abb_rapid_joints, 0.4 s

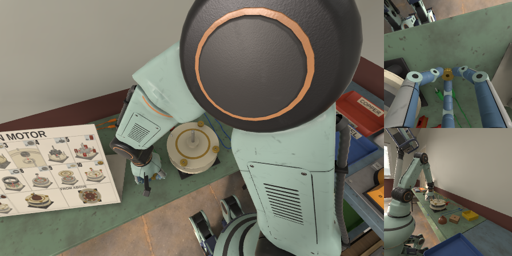R joints -36 15 124 -13 33 -1, 291 224 31, 0 -1 -100, 68 73 -1, 19, tips 0 -19 147, 16 8 146, -14 8 145. Torso joints 163. Base. Head -25 55. Camera 46 180 623, 52 -24 -82, -42 -91 0
MoveAbsJ [-35.8,14.7,124.5,-12.7,32.8,-1.2], vmax, fine, tool0;
g_MoveTo 19.0;
Set_thumb [0.0,-18.5,147.0];
Set_index [15.9,8.0,146.0];
Set_middle [-14.1,8.0,145.3];
Set_torso [163.4];
Set_base [0.0,0.0,0.0];
Set_head [-25.0,54.9];

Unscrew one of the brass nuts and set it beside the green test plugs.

MoveAbsJ [-35.4,16.3,125.2,-13.1,30.0,0.1], vmax, fine, tool0;
g_MoveTo 4.3;
Set_thumb [0.0,-6.5,142.0];
Set_index [5.9,-1.1,140.0];
Set_middle [-8.1,0.9,142.3];
Set_base [-0.1,0.0,0.0];
Set_head [-25.2,54.9];
